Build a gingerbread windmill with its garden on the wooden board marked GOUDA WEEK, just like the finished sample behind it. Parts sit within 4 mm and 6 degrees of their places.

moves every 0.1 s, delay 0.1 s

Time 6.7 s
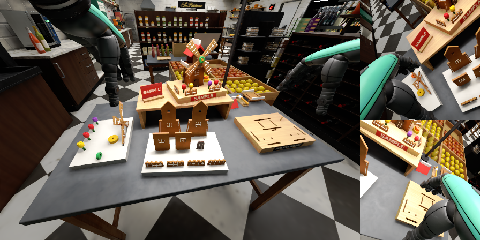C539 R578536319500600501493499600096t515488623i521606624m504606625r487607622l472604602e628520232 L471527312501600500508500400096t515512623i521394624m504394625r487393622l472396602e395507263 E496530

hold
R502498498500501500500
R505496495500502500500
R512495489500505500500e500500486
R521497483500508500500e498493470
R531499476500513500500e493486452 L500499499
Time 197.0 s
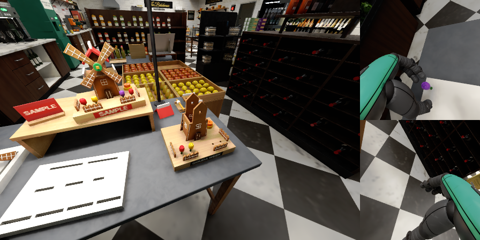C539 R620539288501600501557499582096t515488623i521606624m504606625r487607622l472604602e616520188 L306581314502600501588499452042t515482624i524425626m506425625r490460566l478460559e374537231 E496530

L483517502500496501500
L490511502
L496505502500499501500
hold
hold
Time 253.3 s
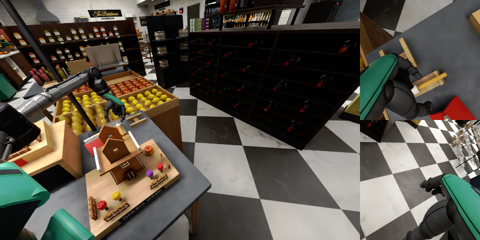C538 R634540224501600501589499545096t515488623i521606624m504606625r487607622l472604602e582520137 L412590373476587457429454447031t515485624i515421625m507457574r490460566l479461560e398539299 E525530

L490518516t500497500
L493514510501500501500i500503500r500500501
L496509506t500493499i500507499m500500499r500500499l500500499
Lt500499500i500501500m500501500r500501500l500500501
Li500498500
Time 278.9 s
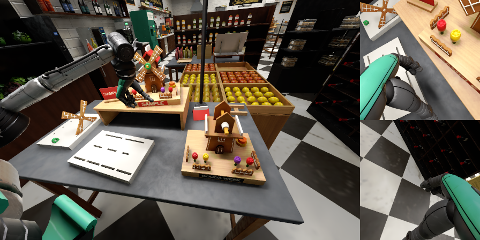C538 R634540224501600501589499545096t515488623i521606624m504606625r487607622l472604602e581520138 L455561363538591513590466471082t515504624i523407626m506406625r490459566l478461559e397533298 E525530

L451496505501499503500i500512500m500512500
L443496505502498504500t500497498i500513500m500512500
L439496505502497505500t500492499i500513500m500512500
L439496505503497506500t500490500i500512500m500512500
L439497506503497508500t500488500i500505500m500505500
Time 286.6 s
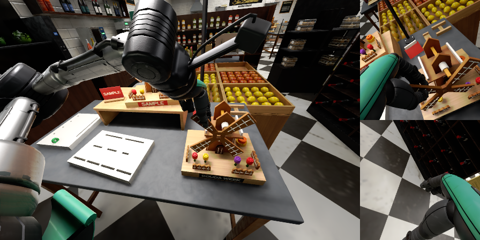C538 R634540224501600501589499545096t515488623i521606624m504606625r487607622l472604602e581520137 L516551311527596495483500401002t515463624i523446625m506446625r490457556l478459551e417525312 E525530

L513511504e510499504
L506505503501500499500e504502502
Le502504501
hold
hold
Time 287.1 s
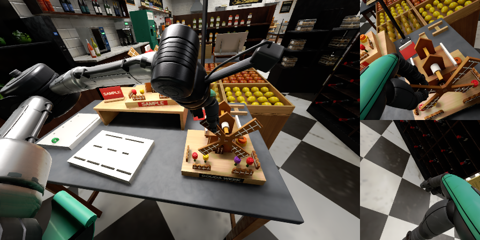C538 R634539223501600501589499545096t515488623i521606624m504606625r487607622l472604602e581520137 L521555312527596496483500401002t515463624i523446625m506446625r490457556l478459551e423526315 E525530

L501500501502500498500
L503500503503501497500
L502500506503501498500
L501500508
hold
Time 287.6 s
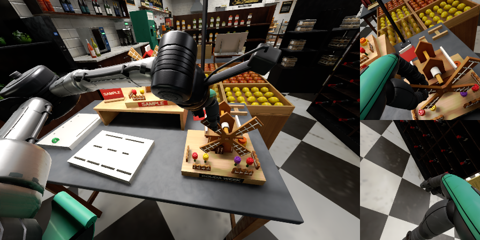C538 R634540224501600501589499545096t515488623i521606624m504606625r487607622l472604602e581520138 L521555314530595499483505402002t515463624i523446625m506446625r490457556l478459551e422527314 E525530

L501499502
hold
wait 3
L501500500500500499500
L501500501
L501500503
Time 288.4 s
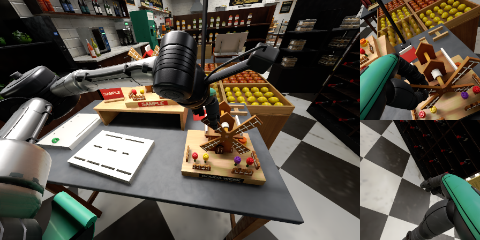C538 R634540224501600501589499545096t515488623i521606624m504606625r487607622l472604602e582520138 L522555315530595499483505402002t515463624i523446625m506446625r490457556l478459551e422527315 E525530

L501500504
L501500505t501483494
L501499505
L500499506
L500499506
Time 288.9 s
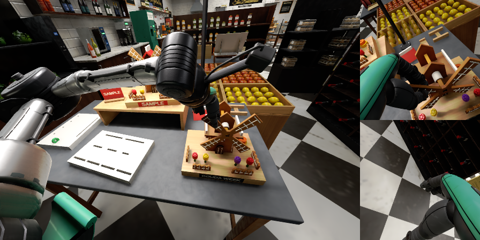C538 R634540224501600501589499545096t515488623i521606624m504606625r487607622l472604602e581520138 L523555318531595499483505402002t515463624i523446625m506446625r490457556l478459551e422527315 E525530

L501500506
L501500505
L501500505
L501499506
L501499506
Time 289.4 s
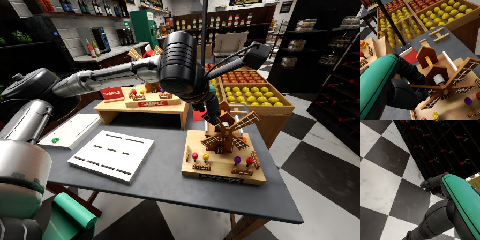C538 R634540224501600501589499545096t515488623i521606624m504606625r487607622l472604602e581520138 L523555321531595499483505402002t515462624i523446625m506446625r490457556l478459551e422528314 E525530

L501500505
L501500505
hold
hold
L499499498
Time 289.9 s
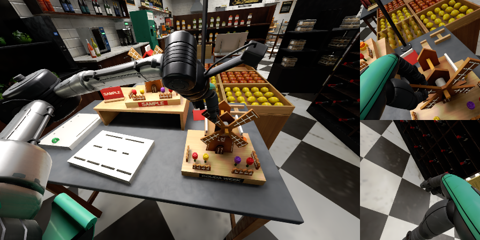C538 R634540224501600501589499545096t515488623i521606624m504606625r487607622l472604602e582520138 L523555323531595499483505402002t515462624i523446625m506446625r490457556l478459551e422528315 E525530

L499499497
hold
hold
L500500500
hold
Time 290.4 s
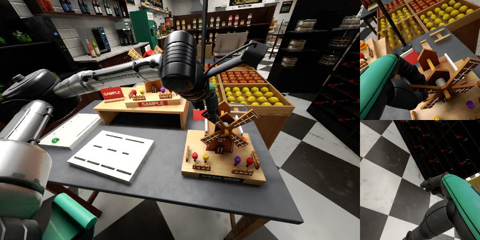C538 R634540224501600501589499545096t515488623i521606624m504606625r487607622l472604602e581520138 L523555322531595499483505402002t515462624i523446625m506446625r490457556l478459551e421528315 E525530

Lt501487495i499507497m500506497
Lt500496499i500502499m500502499
Lt500501500i500499500m500499500
Lt500501500m500499500
Lt500501500i499498500m500498500
Lt500502500i500498500m500498500
Lt500505500i500494500m500494500r500501501l500501501
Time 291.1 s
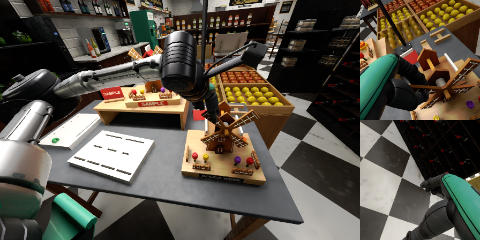C538 R634540224501600501589499545096t515488623i521606624m504606625r487607622l472604602e581520138 L523555322531595499483505402006t515465625i523444626m506444626r490457556l478459551e421528315 E525530

Lt500505500i500493500m500493500r500501504l500501504
Li500495500l500501503
Lr500501507l501501506
Li501499500l501501504
Lr500501504l501501504
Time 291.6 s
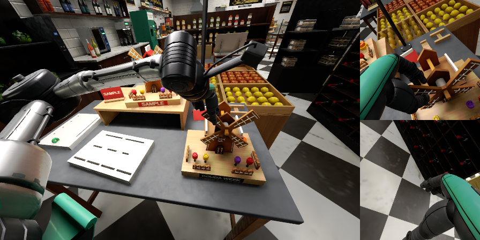C538 R634540224501600501589499545096t515488623i521606624m504606625r487607622l472604602e581520138 L523555322531595499483505402018t515470625i523437625m506437626r490459561l478460556e421528315 E525530

hold
Lr500500501
Lr500500501
L500498500e501495499
L500488500
L499477500
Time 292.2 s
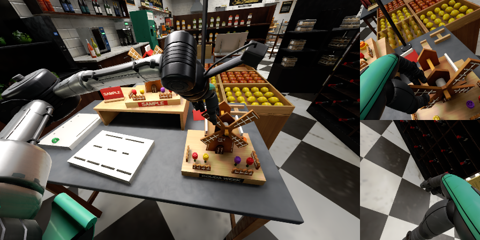C538 R634540224501600501589499545096t515488623i521606624m504606625r487607622l472604602e582520137 L523555322531595499483505402019t515470625i524436625m506437626r490460566l479461560e421528314 E525530

L496469501
L493466502
L490472503
L489482503
L492492502
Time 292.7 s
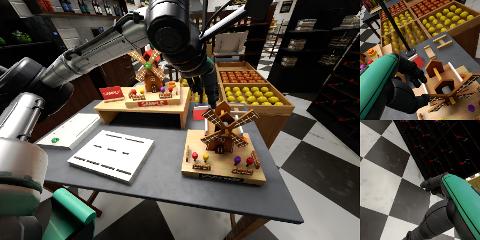C538 R634539223501600501589499545096t515488623i521606624m504606625r487607622l472604602e581520138 L521542323531595499482505402019t515470625i524436625m506437626r490460566l479461560e421523313 E525530

hold
hold
hold
Li500498500m500501499
Lt500509502i499488503m500507494
Lt500524502i496473502m499518476
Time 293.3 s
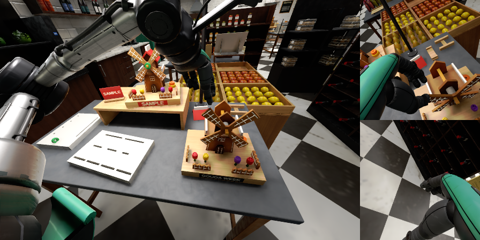C538 R634539223501600501589499545096t515488623i521606624m504606625r487607622l472604602e581520137 L518539324531595499483505402020t515471625i524435626m506438625r490460566l479461560e419522312 E525530

Lt500535499i493466498m499517462
Lt501532496i494472495m500508462
Li495485496m501503478
hold
Lm501500495
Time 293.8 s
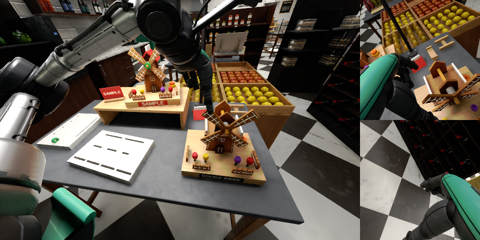C538 R634539223501600501589499545096t515488623i521606624m504606625r487607622l472604602e581520137 L518539324531595499483505402070t515511623i516395624m506457578r490460566l479461560e419522312 E525530

hold
hold
hold
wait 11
L494499502t500489502i500511502
L486500504500500501500t500483502i500517502
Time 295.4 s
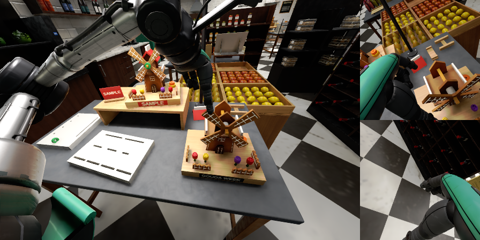C538 R634539223501600501589499545096t515488623i521606624m504606625r487607622l472604602e581520137 L518539324531595499483505402072t515512623i515395624m506456574r490460566l479461560e419522312 E525530

L473504506500500502500t500484501i500516501
L463508509500499503500t500488500i500512500e466508482
L452512511501499505500t500489500i500512500e458511473
L445515513501500506500t500493500i500505500
L442518513500500507500t500495500i500505500
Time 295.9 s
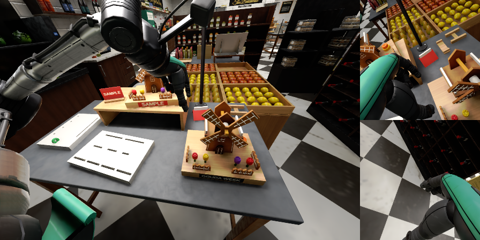C538 R634540224501600501589499545096t515488623i521606624m504606625r487607622l472604602e581520137 L500543328526597501483505402036t516489625i515420626m506456574r490460566l479461560e405526305 E525530

L441517514500500508500t500497500
L442516513501500508500
L442516513501500509500i500503500
L442517513501499510500t500493499i501509499m500500498r500500498l500499498
L441517513501499511500t500499500i500501500m500501500r500500501l500499500
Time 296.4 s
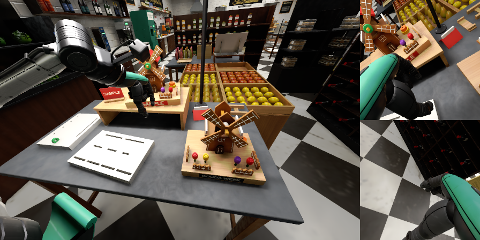C538 R634540224501600501589499545096t515488623i521606624m504606625r487607622l472604602e582520138 L469552335511599502482504402030t515485624i515424625m506456574r490460566l479461560e385534283 E525530

L441517512501499511500i500497500r500500501l500500501e485509461
L442517511502500511500i499495500m500500501r500500501e488509461
L442517511502500510500e492508464
L441518511501500510500
L441519511501499510500
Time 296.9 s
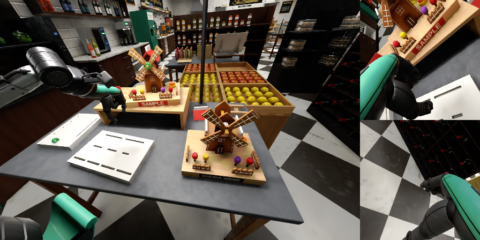C538 R634540224501600501589499545096t515488623i521606624m504606625r487607622l472604602e582520138 L437561342493600504483503402029t515484625i515423625m506456574r490460566l479461560e378539261 E525530

L442520510501499511500
L442519510502499510500e499503475
L442519510502500510500
L441520510501500509500
L441520509501500509500
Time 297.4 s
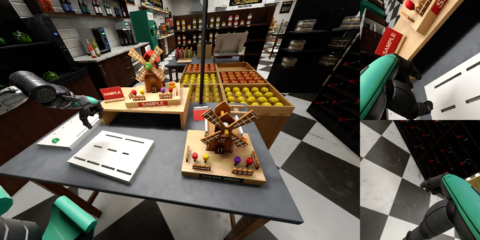C538 R634540224501600501589499545096t515488623i521606624m504606625r487607622l472604602e582520138 L406572347475597506483502401030t515484625i515423625m506456574r490460566l479461560e376540247 E525530

L442519509501499508500e500501487
L442519508502499508500e501502493
L441519508502500508500e501501496
L441520507501500507500e500500497
L441519507501500506500e500501502
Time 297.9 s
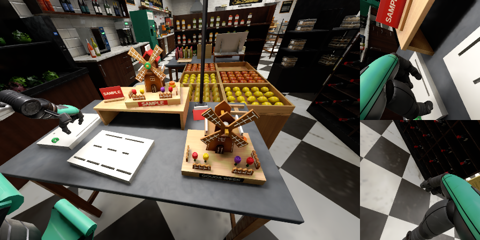C538 R634539223501600501589499545096t515488623i521606624m504606625r487607622l472604602e581519137 L374581352462592507484501401030t515484625i515423625m506456574r490460566l479461560e377538241 E525530

L442519506501500506500e500501504
L445519505501500505500e500503507
L450516506e499502511
L458514505e499502512
L466512503501500501500e500503510
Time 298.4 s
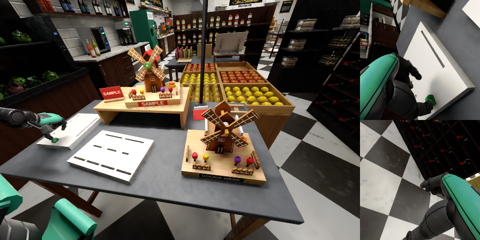C538 R634540224501600501589499545096t515488623i521606624m504606625r487607622l472604602e581520138 L345591355455589508484500401030t515484625i515423625m506456574r490460566l479461560e377540245 E525530

L476510502
L485507502
L493502502
hold
hold
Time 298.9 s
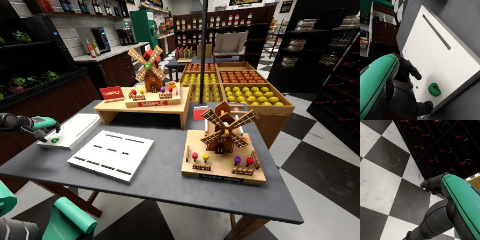C538 R634539224501600501589499545096t515488623i521606624m504606625r487607622l472604602e581520137 L336595355455589508484501401030t515484625i515423625m506456574r490460566l479461560e376541248 E525530

hold
L499508501499499500500t499496500i500502500
L498516501498499499500t499494500i500504500
L499518501t500494500i500505500
L500514500t500495500i500504500
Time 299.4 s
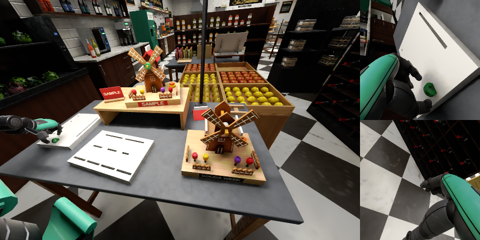C538 R634540224501600501589499545096t515488623i521606624m504606625r487607622l472604602e581520138 L335599356455589507485500401024t515480625i515426625m506456574r490460566l479461560e377541250 E525530

L500508500t500495500i500504500
Lt500496500i500504500
Lt500495500i500504500
Lt500500499i500504500
Li500504500
